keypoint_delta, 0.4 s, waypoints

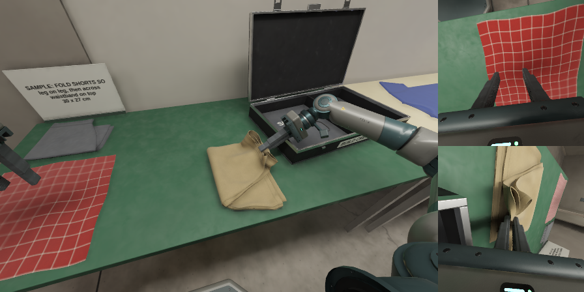R 175 460 472, -76 62 -19, -60 -79 -15, 8. L -490 340 237, 0 100 0, -97 0 -24, 54. Base. Head -14 43. Camera 522, 0 68 73, 100 0 0

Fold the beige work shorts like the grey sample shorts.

R520500505497496500503504501 L499500500500501500500501500 B499499500
